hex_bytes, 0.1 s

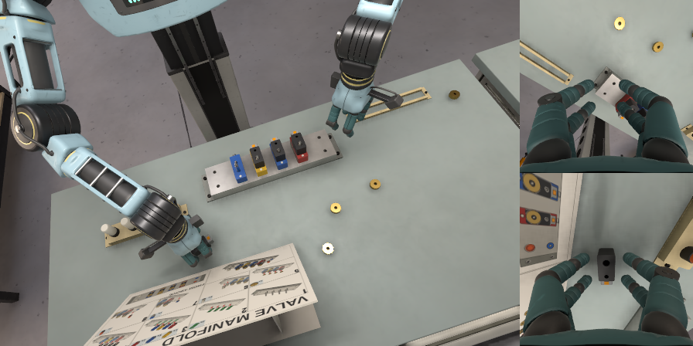R -259 722 168, 0 100 -1, -55 0 83, 44, tips 18 -30 131, 19 30 131, -19 30 131, -19 -30 131. L 118 592 405, 0 100 0, -58 0 -82, 32, tips 19 24 131, 19 -24 131, -19 -24 131, -19 24 131. Base. Camera 763, -12 89 43, 99 14 0

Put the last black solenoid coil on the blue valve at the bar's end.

7F97F88148008008009A4800800800800800800800800800800800800800800800800800800B5E800800800800800800800800800800800800800800800
